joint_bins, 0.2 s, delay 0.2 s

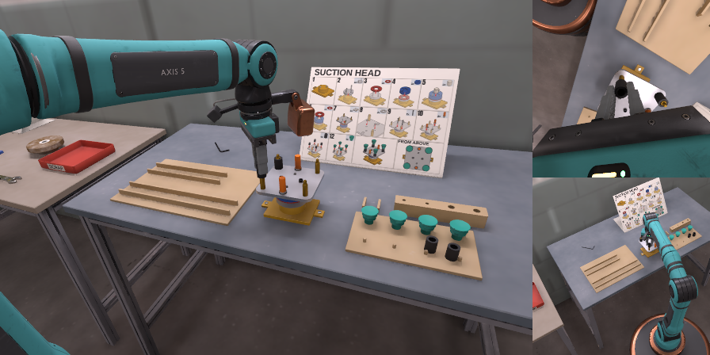R joints 6 -9 108 0 81 31, 557 -49 971, 0 0 -100, 59 80 0, 21. Camera 60 -453 1315, 68 53 -51, 58 -81 -8

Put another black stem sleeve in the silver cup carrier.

128 129 132 128 124 128 0
